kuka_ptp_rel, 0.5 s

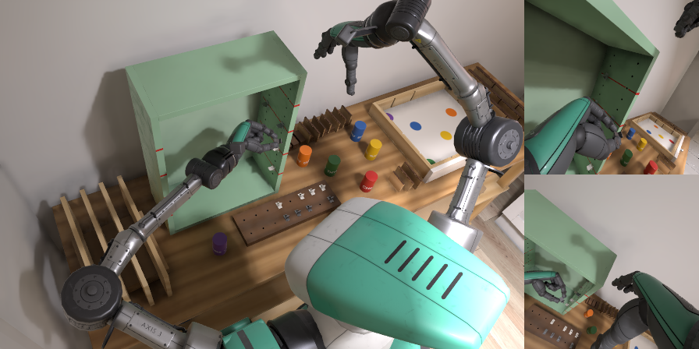R joints 157 37 -91 77 -77 103 -139, 467 -169 557, 0 0 -100, 100 0 0, 96, tips 15 -12 123, 21 106 124, 4 106 125, -13 107 122, -28 104 102. L joints 120 45 -103 110 115 -9 51, 512 -79 326, -18 -88 -44, -93 30 -23, 1, tips 16 -35 124, 16 -59 126, 7 -44 68, -9 -42 61, -21 -40 55. Torso joints 191. Base. Camera -32 327 1126, 47 -34 -81, -46 -88 10

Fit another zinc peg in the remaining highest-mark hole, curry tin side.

L: PTP_REL {A1 12.83, A2 -2.62, A3 -14.19, A4 -0.10, A5 9.71, A6 15.42, A7 15.73}
L: GRIP(0.0)
